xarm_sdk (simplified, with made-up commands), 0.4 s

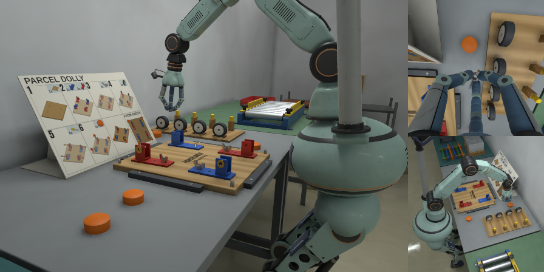R 569 -23 928, 13 -1 -99, -45 -89 -5, 10, tips 0 -14 146, 9 6 146, -12 7 147. Base. Camera -85 1037 1114, 41 -88 -24, -90 -43 2
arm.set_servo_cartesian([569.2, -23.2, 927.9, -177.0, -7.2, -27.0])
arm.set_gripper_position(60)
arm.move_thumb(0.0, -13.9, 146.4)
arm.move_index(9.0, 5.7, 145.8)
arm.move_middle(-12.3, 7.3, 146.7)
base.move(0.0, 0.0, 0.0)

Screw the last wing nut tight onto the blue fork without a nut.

arm.set_servo_cartesian([479.9, 45.9, 928.7, -176.7, -6.5, -10.1])
arm.set_gripper_position(0)
arm.move_thumb(0.0, -4.4, 141.7)
arm.move_index(2.0, 2.3, 142.4)
arm.move_middle(-1.7, -2.3, 140.1)
base.move(-0.1, 0.1, 0.0)
